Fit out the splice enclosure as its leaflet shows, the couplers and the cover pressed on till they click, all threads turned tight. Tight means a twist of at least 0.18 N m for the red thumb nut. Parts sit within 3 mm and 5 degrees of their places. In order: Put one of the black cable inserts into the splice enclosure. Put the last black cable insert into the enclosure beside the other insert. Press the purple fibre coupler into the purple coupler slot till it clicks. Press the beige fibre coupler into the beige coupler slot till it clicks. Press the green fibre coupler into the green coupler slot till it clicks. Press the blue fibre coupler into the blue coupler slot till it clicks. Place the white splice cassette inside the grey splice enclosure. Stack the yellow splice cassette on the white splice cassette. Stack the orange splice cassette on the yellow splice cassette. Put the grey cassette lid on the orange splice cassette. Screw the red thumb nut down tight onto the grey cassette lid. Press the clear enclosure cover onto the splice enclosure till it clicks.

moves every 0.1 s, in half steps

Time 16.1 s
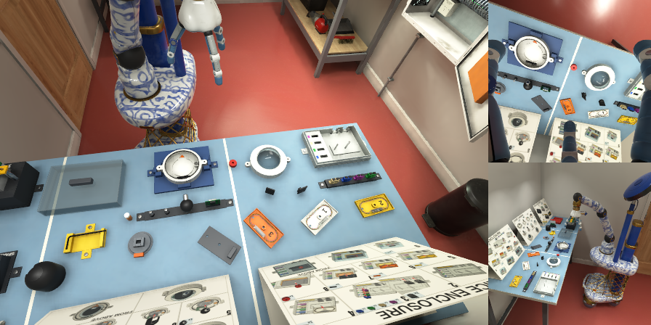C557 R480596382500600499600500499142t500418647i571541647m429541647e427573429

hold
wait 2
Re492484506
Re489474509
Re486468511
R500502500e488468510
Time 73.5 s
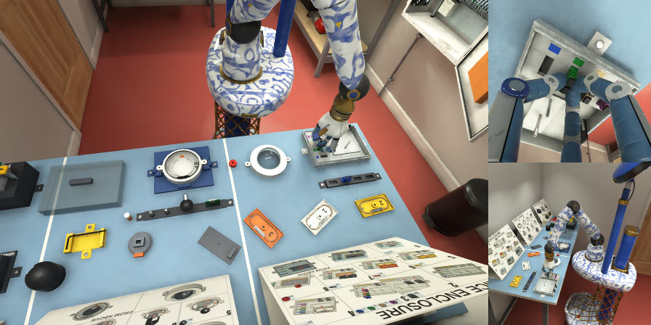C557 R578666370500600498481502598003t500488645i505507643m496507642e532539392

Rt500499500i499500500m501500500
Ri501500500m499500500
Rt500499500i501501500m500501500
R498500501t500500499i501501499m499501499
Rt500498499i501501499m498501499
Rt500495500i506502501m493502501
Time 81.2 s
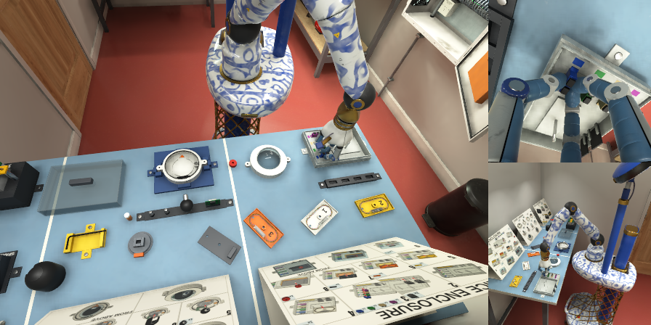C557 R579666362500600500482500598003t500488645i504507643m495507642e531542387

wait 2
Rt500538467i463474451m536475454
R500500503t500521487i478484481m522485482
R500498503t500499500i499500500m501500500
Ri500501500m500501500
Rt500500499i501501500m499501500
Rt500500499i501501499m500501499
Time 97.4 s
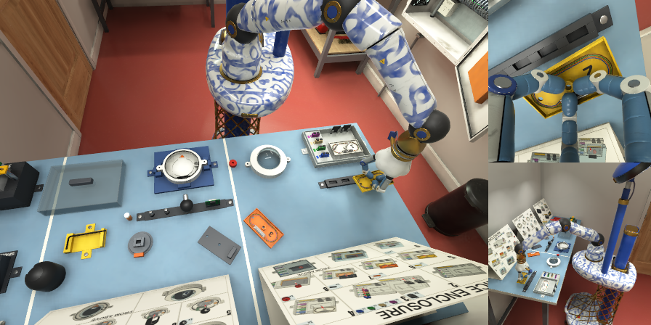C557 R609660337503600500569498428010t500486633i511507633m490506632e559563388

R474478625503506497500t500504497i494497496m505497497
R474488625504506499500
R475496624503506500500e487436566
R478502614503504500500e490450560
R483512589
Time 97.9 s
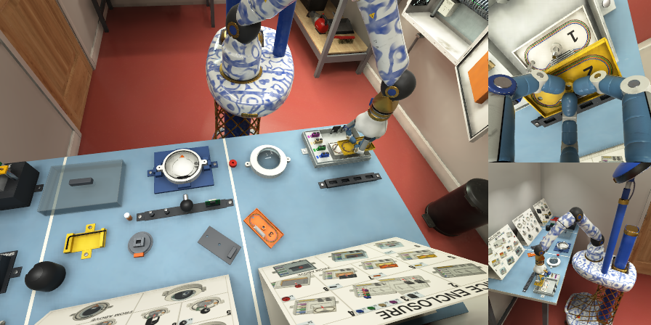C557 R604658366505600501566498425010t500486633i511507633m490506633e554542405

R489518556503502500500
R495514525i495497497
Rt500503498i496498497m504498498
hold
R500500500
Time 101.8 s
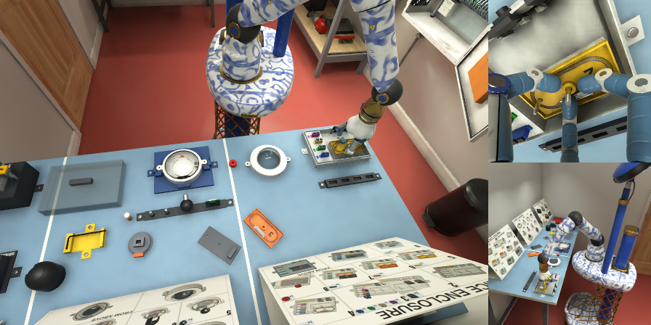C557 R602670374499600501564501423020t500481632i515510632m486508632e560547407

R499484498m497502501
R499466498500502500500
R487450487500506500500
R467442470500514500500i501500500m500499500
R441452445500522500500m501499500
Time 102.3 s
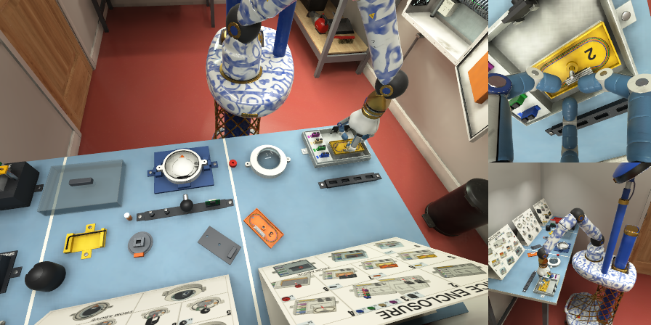C557 R599661371499600501560501420022t500481632i516510632m483510633e555542408

R418470423500530500500
R403486411500534500500
R401494408500536500500
R402500410498538501500
R404502408498538501500
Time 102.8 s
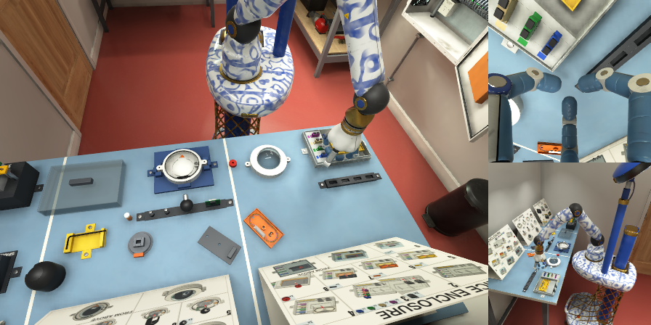C557 R576656349500600501534501406022t500481632i516510632m484509633e544539400

R402500407498538501500
R399500407500538500500
R401500408500540500500
R401500408498538501500
R402502410497536500500
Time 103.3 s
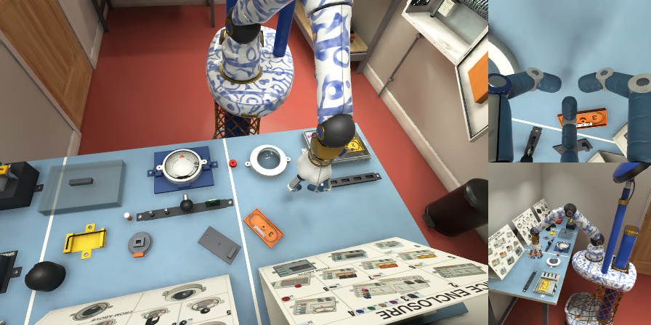C557 R550657324500600501499501400022t500481632i516510632m484509632e535545387

R402504410497536500500
R405516413498532501500
R410532416498528501500
R432544437499520498500
R460548461
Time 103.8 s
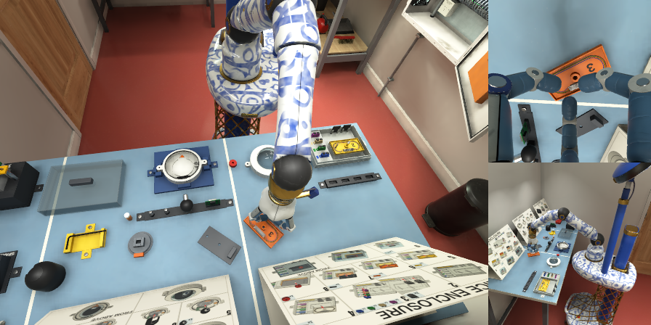C557 R526662303500600501472501404022t500481632i516510632m484509632e526558372

R483534483
R496516495498500501500
hold
hold
hold
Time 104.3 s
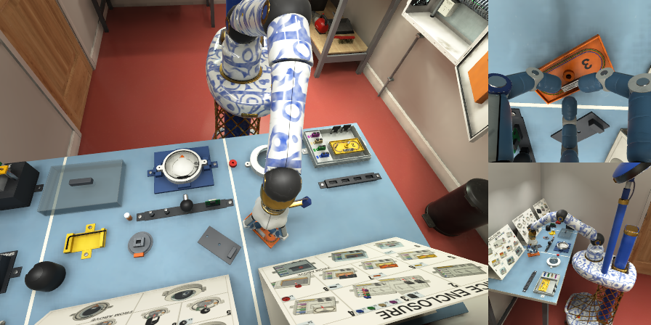C557 R524667301500600500471500404022t500481632i516510632m484509633e525562370

hold
R497516500
R494532499500498500500
R494536499
R497528500t500502500i498499500m502499500
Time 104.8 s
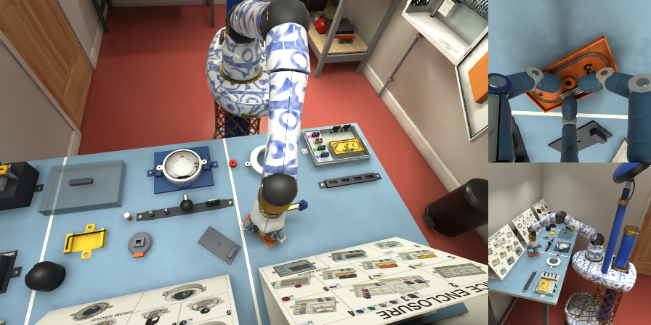C557 R523673300500600500472500404021t500481632i516510632m484509633e525564368

R498516501t500505500i496497500m504498500
R500506500m504498500
Rt500504500i496497500m504498500
R500502500t500498500i496498500m504498500
Ri500501500m504498500
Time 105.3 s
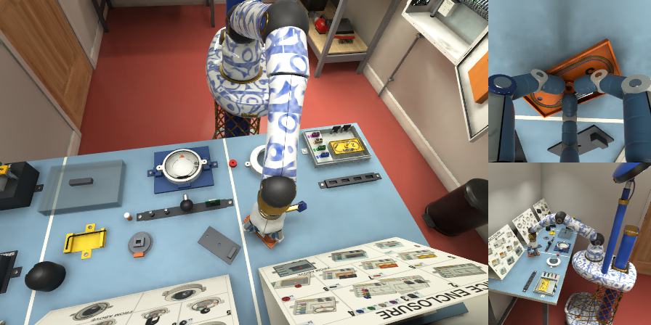C557 R523674300500600500472500404011t500485632i512507633m489506632e525566368

Rm502499500
Rt500503499i497498498m502499498
Rt500505498i494496496m503498497
Rt500504499i496497498m502499498
Rt500503499
R501496502
R505476503500496500500i495497497m503498498
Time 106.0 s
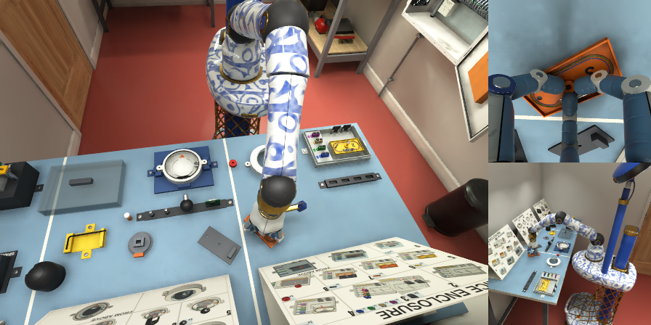C557 R523674301500600500472500404010t500485632i511507633m491506632e525565368

R512452511500490500500i496497497
R534434532499482498500
R557430554499476498500e528430552
R577438571502470499500
R588454581502466499500i495497497
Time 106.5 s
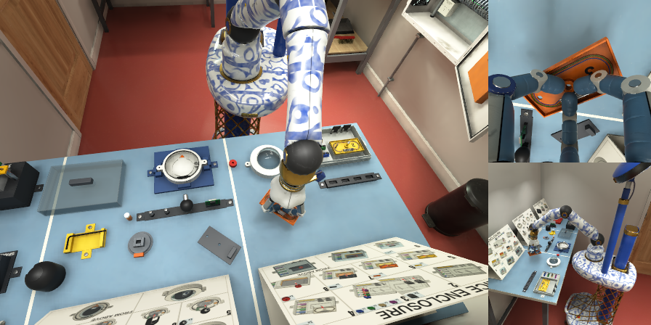C557 R536658313501600500492500400010t500485632i511507633m490505632e529551378

R591472585502464499500t500503498i495497496m504498497
R593482587502464499500t500504498i494497496
R593490587502464499500
R595496587502462499500t500503498i495497497m504498498
R595500587502462499500i496497497m503499498
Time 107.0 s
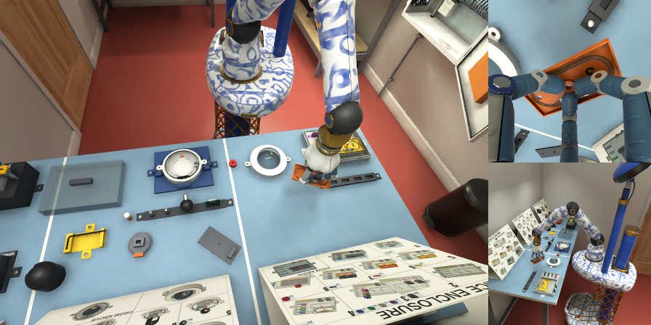C557 R559655333502600500522499403010t500485632i511507633m490506632e536540392

R594500586502462499500
R593498587502464499500t500502499
R593500587500464497500
R594500588500466497500
R593500587500468497500
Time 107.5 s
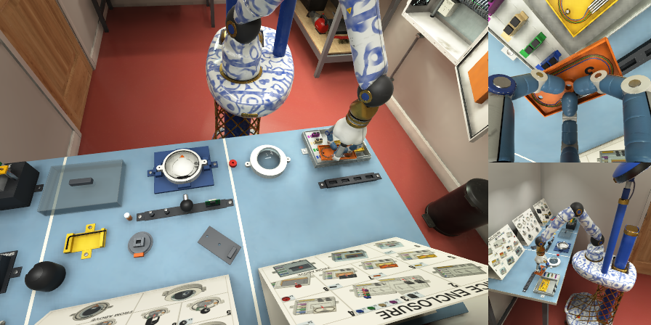C557 R586655358503600501555499417010t500485632i511507633m490506632e544537402

R589506582500472497500
R584514576500476497500
R562524556502486499500
R536530535
R514522514
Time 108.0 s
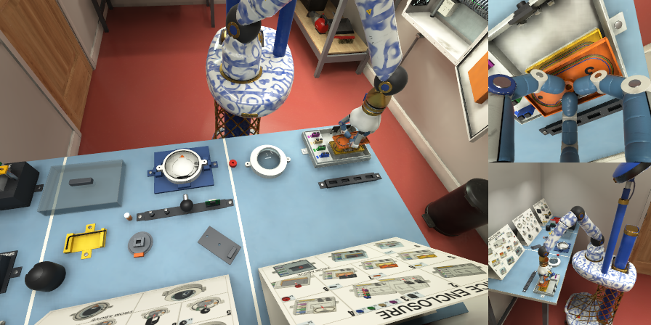C557 R602660373504600502566499425010t500485632i511507633m490506632e553540407

hold
hold
hold
R500500500
hold
R500500500502500506500t500502498i496499497
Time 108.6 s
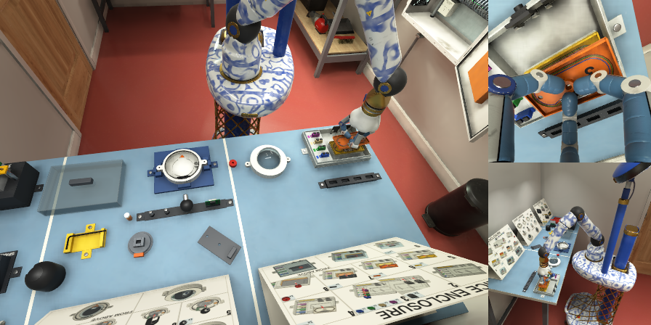C557 R602661373504600502566499425010t500485632i511507633m490506632e553541407

R502498499506504516500
R502498499507504518500
R501500502503502510500
hold
hold
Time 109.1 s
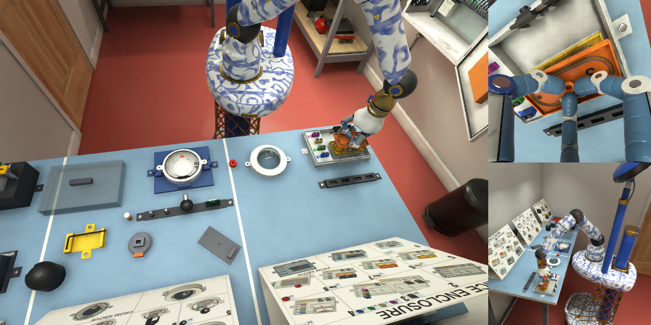C557 R602661373495600505564507424010t500485632i511508632m490506632e557544407

hold
R500500500493496498500
R498500501486492496500
R498498501489494496500
hold
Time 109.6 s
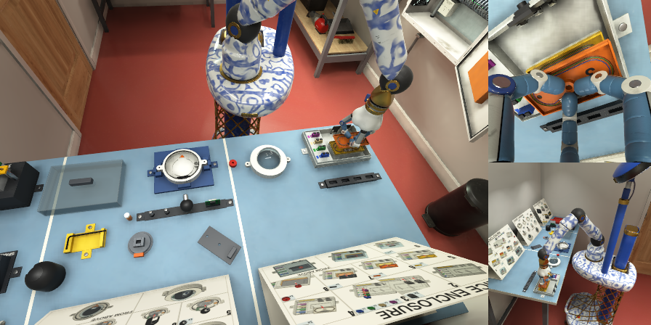C557 R602661373497600499567501426010t500485632i511508632m490506632e557542410

R500500500
hold
hold
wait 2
R500502500
R500506500
